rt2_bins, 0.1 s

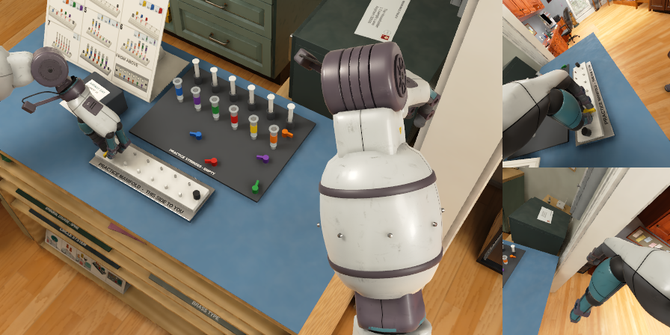R 791 -155 492, 0 0 -100, 100 0 0, 119, tips 21 -14 152, 30 130 154, 6 130 155. L 545 450 67, 0 0 -100, -42 91 0, 5, tips 21 -45 153, 34 -69 155, 9 -72 154. Base. Camera 285 -440 1189, 36 44 -82, 76 -65 -2

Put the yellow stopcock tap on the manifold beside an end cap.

0 128 128 128 128 128 128 0 128 128 128 128 128 128 128 128 128 128 128 127 128 128 130 255 128 128 128 128 128 128 128 128 128 128 128 128
